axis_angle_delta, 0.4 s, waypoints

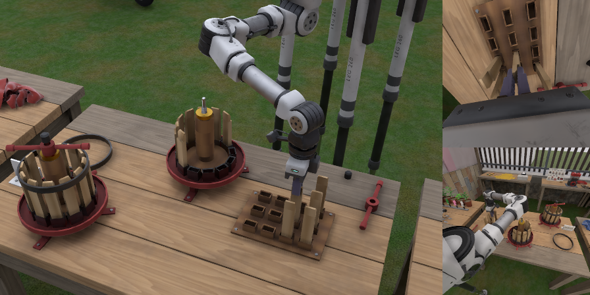R 609 401 147, 0 0 -100, -88 -48 0, 8. Base. Camera 1329 1016 1016, -48 -62 -62, -79 61 -1

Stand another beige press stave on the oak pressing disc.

position: 0.1 -0.5 5.9; rotation: 0.02 -0.03 1.00 3.0; gripper: 0.0
base: 0.0 0.0 0.0
